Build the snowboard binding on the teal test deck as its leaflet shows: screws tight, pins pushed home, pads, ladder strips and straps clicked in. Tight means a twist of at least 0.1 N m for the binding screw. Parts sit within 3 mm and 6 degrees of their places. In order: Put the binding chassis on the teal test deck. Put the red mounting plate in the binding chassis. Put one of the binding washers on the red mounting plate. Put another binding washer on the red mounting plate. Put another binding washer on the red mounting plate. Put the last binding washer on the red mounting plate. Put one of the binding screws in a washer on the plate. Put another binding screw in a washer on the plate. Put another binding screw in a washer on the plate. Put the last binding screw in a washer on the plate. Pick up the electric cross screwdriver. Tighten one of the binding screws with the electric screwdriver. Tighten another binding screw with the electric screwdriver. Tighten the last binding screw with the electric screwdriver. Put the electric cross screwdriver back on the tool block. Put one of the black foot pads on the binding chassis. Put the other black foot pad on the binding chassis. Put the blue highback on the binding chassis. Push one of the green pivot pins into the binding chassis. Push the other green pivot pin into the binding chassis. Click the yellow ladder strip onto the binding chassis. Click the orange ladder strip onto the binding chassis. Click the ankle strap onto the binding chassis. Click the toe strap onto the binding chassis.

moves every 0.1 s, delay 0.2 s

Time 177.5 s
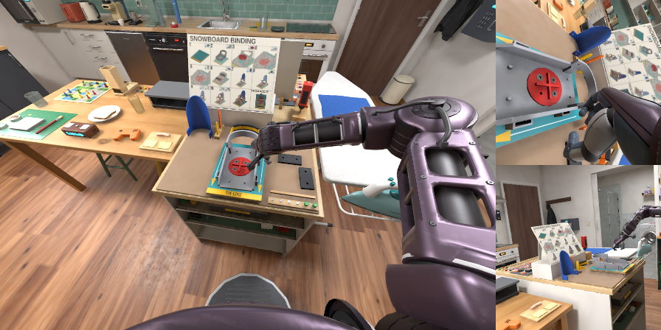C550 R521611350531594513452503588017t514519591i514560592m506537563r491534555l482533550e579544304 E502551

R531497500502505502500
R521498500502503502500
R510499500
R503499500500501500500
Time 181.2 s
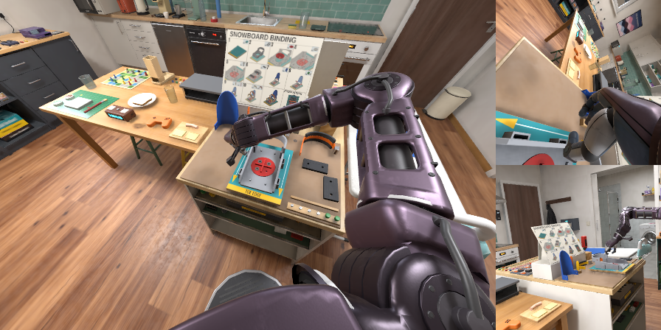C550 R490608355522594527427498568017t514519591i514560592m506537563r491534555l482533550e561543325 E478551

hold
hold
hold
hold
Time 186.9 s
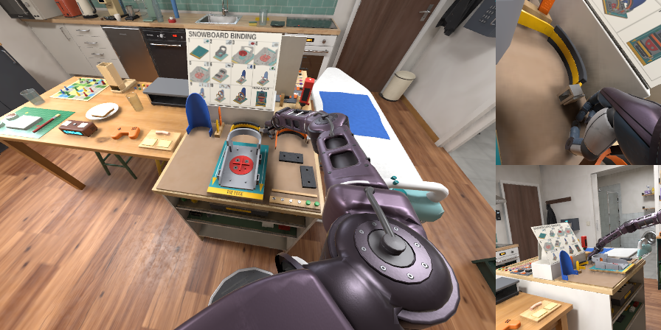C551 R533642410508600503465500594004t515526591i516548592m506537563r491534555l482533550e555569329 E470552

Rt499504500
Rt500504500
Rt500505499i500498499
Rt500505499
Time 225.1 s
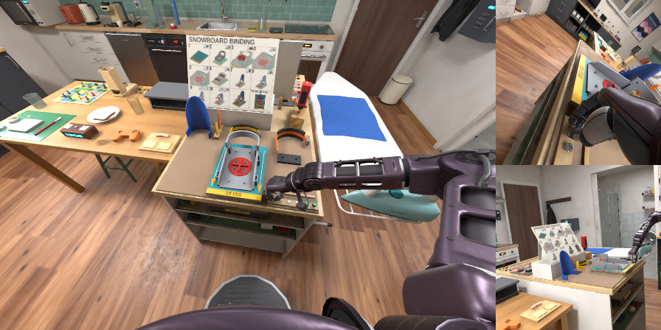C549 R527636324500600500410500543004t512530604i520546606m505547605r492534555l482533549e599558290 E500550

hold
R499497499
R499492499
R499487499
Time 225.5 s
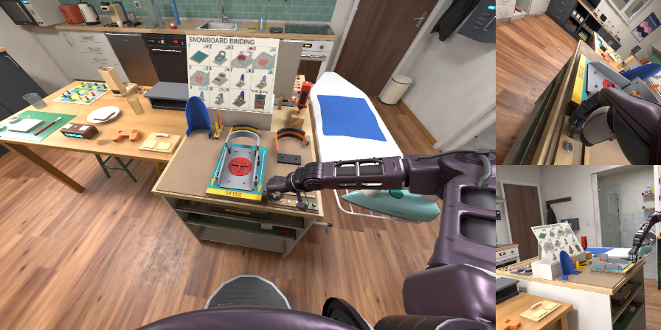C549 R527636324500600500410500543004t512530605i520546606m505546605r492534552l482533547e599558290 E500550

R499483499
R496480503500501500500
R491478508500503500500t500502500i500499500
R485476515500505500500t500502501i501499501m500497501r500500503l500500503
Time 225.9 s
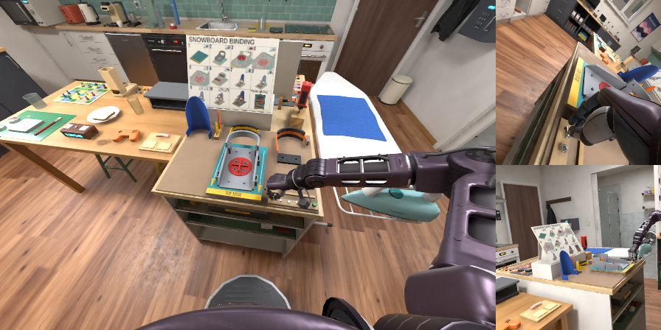C549 R527631324500600500410500543000t513533604i519543605m505545604r492534552l482533547e600555289 E500550

R479475523500506499500t500502501
R474477529500507499500m500499501r500500503
R471479533500507500500t500505499i499497499m500498499r499500500l501500500
R472484531500505500500r500500499l500500499e472489520
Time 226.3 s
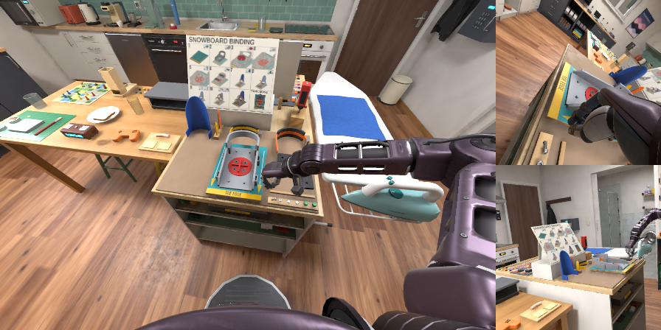C549 R522621330501600500413501549000t513534605i520543606m505544605r492534554l482533549e596550293 E500550

R483491518r500500498
R494497505501501500500l500500499
hold
hold
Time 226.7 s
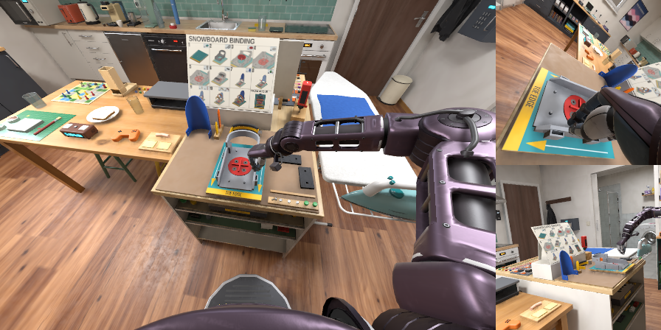C549 R512614342501600499417502555000t512535605i520542606m506543605r492534554l482533549e586546301 E500550

hold
hold
hold
hold
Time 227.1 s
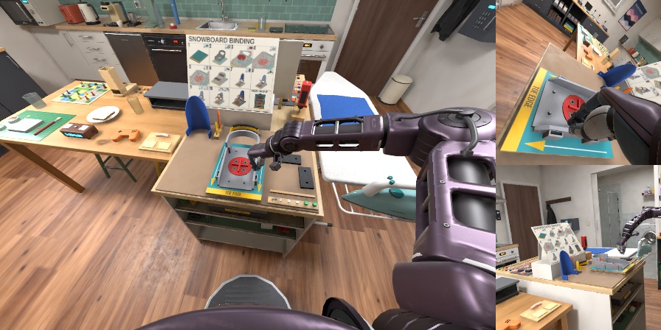C549 R512614342501600500417501556000t512535605i520542606m506543605r492534553l482533548e586546301 E500550

hold
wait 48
R506502495500499500500t501502499i500499500
R514505490499497500500t500497500i500504501m500504500r500500501
R524508484498495500500t500491500i501507500m500509500r500500502l500500501
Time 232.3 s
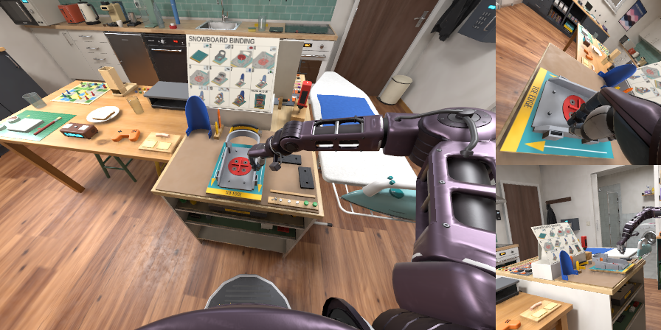C549 R512614342501600500417501555000t512535605i520542606m506543605r492534553l482533548e586546301 E500550

R532511479498494500500t500489500i500512500m500511500
R536514474499494501500i500509499l500500501
R537516472500495501500i500507499l500500501
R536516471501496500500
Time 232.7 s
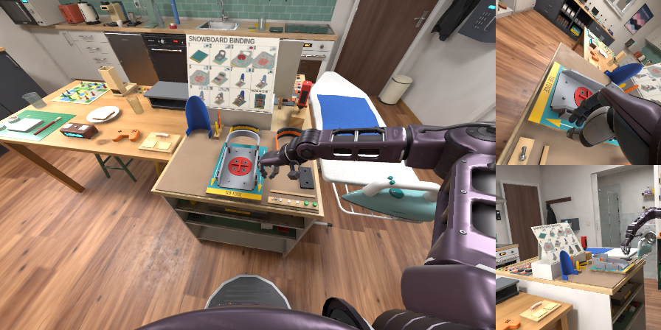C549 R524618335500600498413502549012t512527605i520550606m506552605r492534555l482533549e595548294 E500550

R531514474501496500500e524505471
R524511479
R515508486501499500500
R507505492
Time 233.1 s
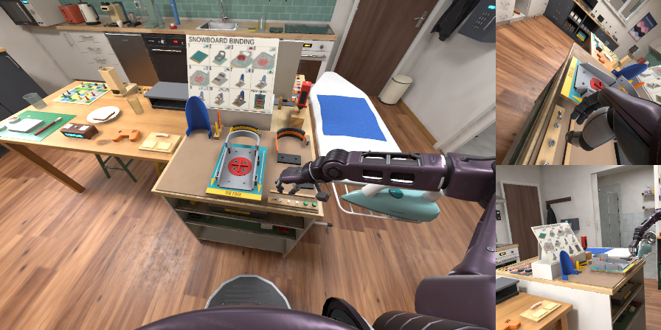C549 R538625324500600499410500544018t513524605i520554605m506554605r492534555l482533550e607552281 E500550

R502501497
hold
hold
R499507500500500499500
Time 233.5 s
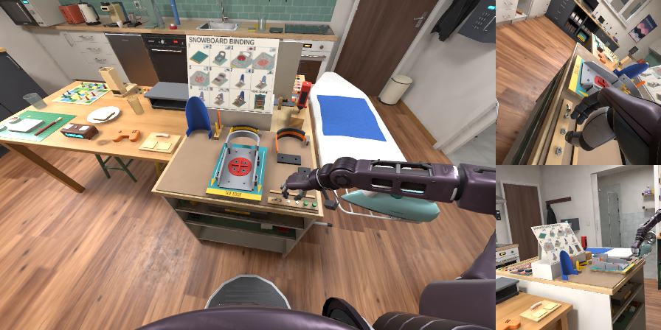C549 R542627321500600500410499543018t513524605i520554605m506555605r492534555l482533550e610553276 E500550

R499514501
R498516501
R499515500
R499511499
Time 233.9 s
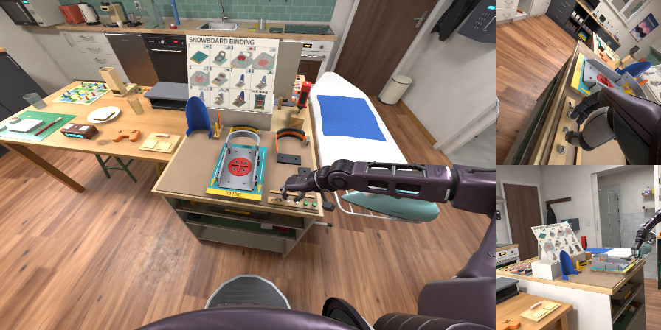C549 R542631321500600500410500543018t513524605i520554605m506555605r492534555l482533550e609555277 E500550

R499508499
R499504500
hold
R499500499
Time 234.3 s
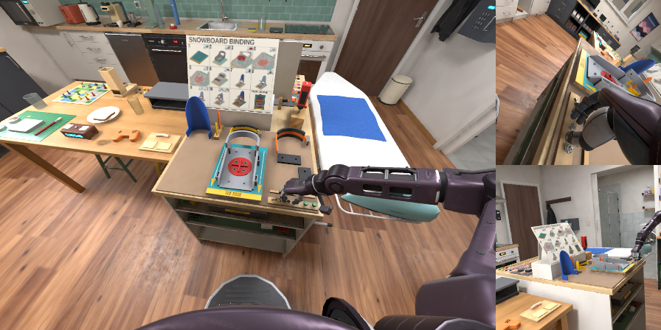C549 R542635321500600500410500543018t513524605i520554605m506555605r492534555l482533550e608557279 E500550

R499500499t500506500i500496500m500495500
hold
Rt500506500i500496500m500495500
Rt500505500i500496500m500495500
Rt500505500i500496500m500495500
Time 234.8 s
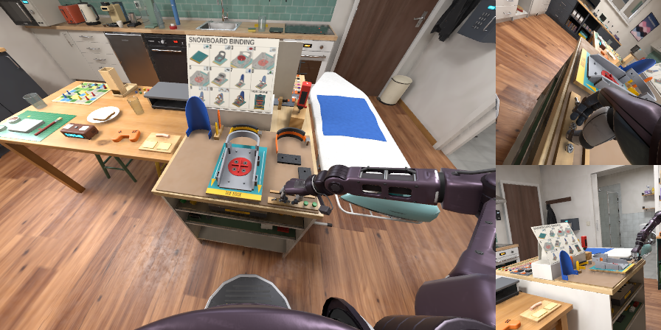C549 R542636321500600500410500543011t513528605i520552605m506551605r492534555l482533550e608557279 E500550

Rt500505500i500496500m500495500
Rt500500499m499500499
Rt500506498i499499500m499498499r500500499l501500499
Rr500500498l501500498
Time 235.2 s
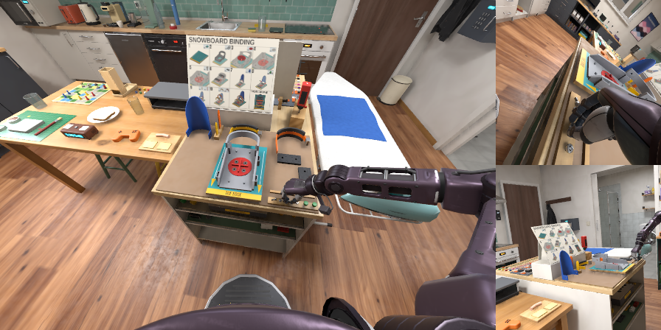C549 R542636321500600500410500543005t513531605i521548605m506547606r492534555l482533550e608557279 E500550

Rt500507498i499499499m500497499
Ri499498499r500500498l500500498
hold
hold
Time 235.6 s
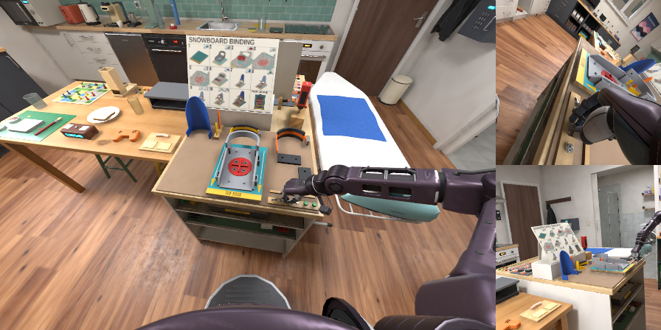C549 R542636321500600500410500543004t513532605i520549606m505547606r492534554l482533548e608557279 E500550

R499499499
R499498499
R499497500
R499497500
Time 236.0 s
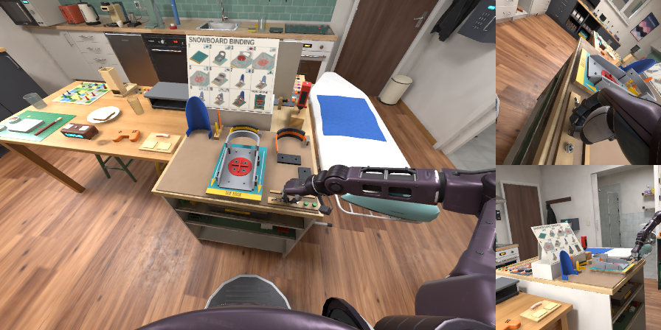C549 R542636321500600500410500543003t513532605i520549606m505547605r492534553l482533547e608557279 E500550

Rt500503499i500497499r500501499
Rt500502500i500499500m500499500
hold
hold
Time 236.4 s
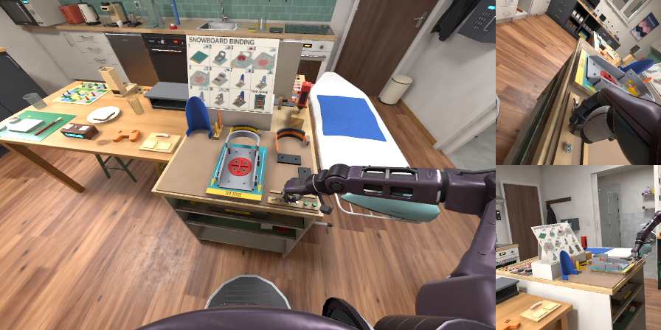C549 R542635321500600500410500543000t513536603i519547605m505545605r492534552l482533547e609557278 E500550

hold
Rt500497500i500502500m500502500r500500501
Rt500492500i501505500m500506500r500500502l500500501
Rt500488500i501507500m500509500l500500502
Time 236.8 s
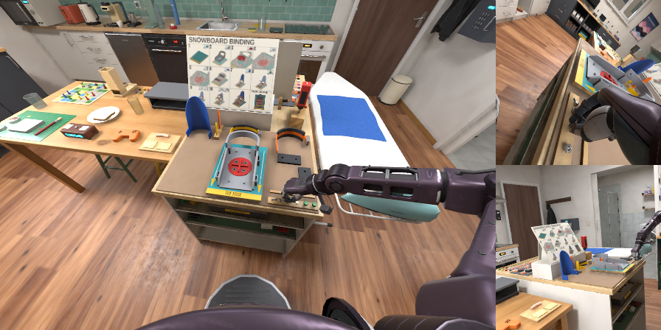C549 R542635321500600500410500543000t513536604i519547605m505545605r492534552l482533547e609557278 E500550

Ri500506500
Rr500500502
Rl500500501
Rm500501500
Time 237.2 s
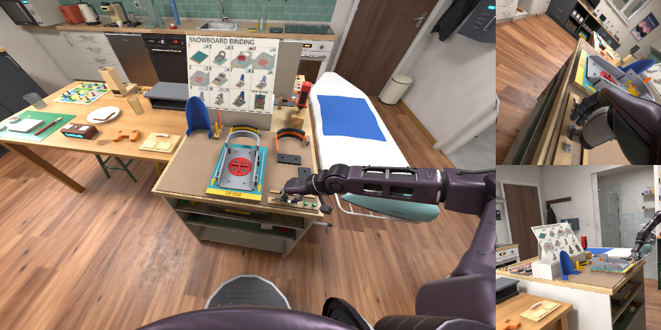C549 R542635321500600500410500543014t513527604i520553605m505553605r492534554l482533549e608557278 E500550

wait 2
R498502499
R498504499500499500500t500503500i500496500m500495500
R499504499
Rt500503501i500496500
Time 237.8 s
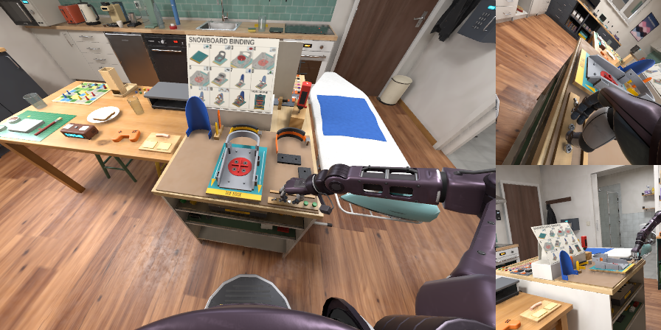C549 R542635321500600500410500543018t513524604i520554605m505555605r492534555l482533550e608557279 E500550

Rt500502501i500496500m500495500
Rt500503500i500496500m500495500
Rt500505500i500496500m500495500
Rt500505500i500495500
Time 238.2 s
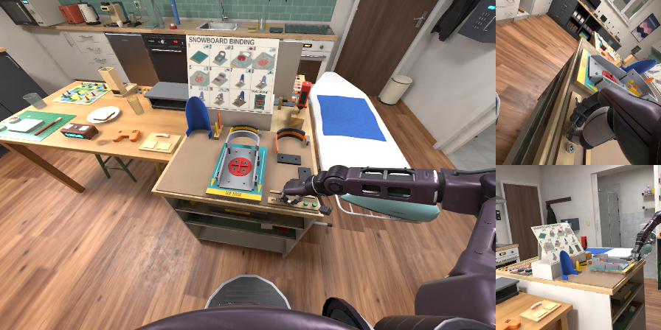C549 R542636321500600500410500543010t513527605i520550605m505549605r492534555l482533550e608558279 E500550

Rt499500500i500495500m500500499
Rt500504498i500499499m500497498
Rt500505498r500500498l500500499
Rt501507498i500500499m500496499l500500498
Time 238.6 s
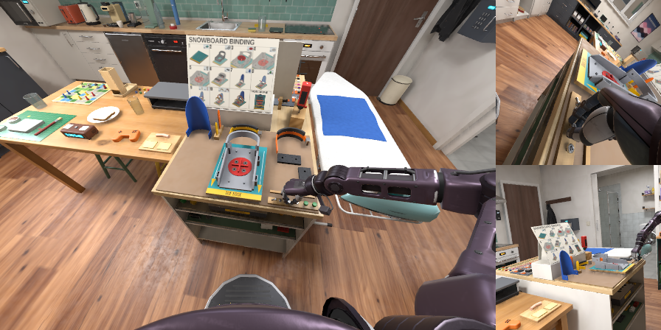C549 R542636321500600500410500543005t513529605i520546606m505547606r492534555l482533550e608558279 E500550

Rt501505499i499498500r500500498
hold
hold
hold
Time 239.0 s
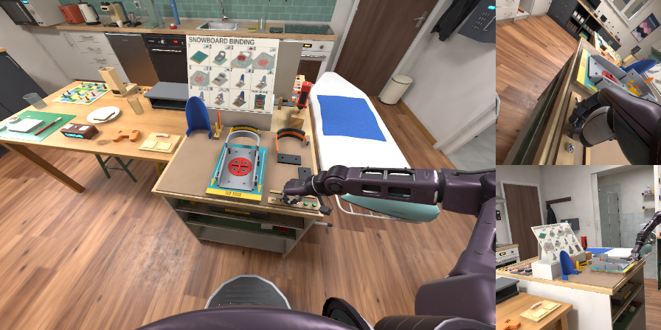C549 R542636321500600500410500543004t513530604i520547606m506546605r492534553l482533548e608557279 E500550

R499498499i500497498r500500499l501501499
R499497499
R499497499
R499497499
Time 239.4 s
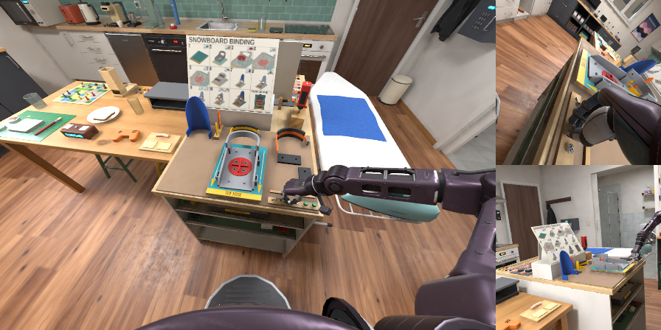C549 R542636321500600500410500543004t513529605i520547606m506545605r492534553l482533548e608557279 E500550

hold
hold
hold
R498499499
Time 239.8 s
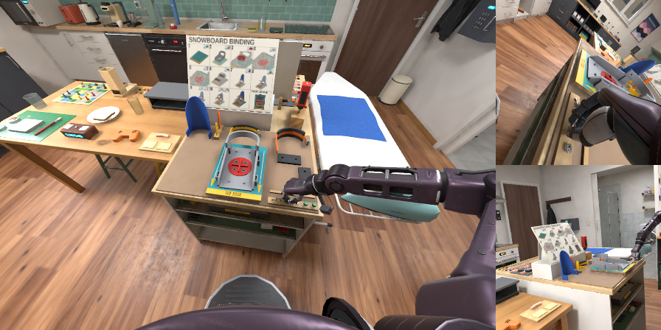C549 R542635321500600500410500543004t513529605i520546605m506545605r492534552l482534547e608557278 E500550

R498498499
R499498500t500505499m500498500
hold
R499499499
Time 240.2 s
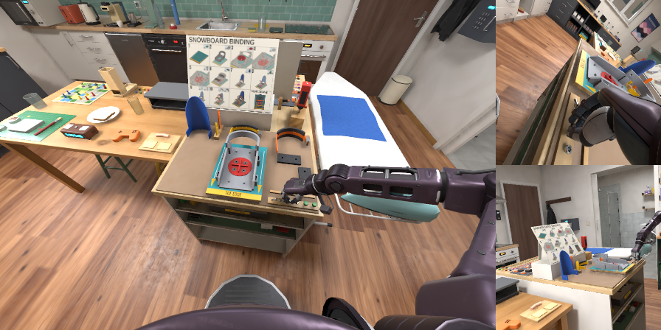C549 R541635321500600500410500543004t513529605i520546605m506545605r492534552l482534547e608557278 E500550

hold
hold
R499498500
R499497500
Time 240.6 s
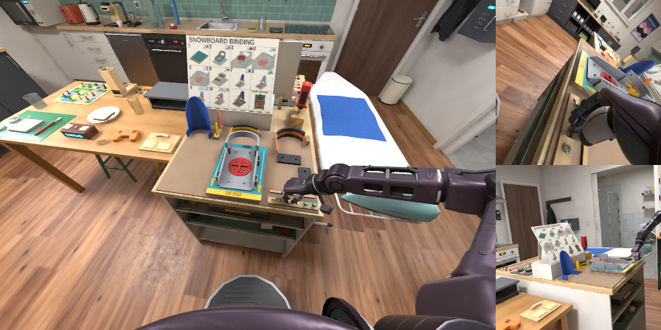C549 R541634321500600500410500543004t513529605i520546605m506545606r492534552l482534547e609557278 E500550

R499496499
R499496499
hold
hold
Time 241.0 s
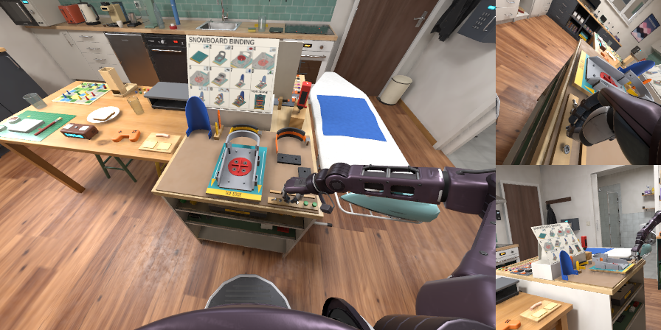C549 R541633321500600500410500543004t513529605i520546605m506545606r492534552l482534547e609556278 E500550

hold
R499494499
R498487499
R495483502e500490502
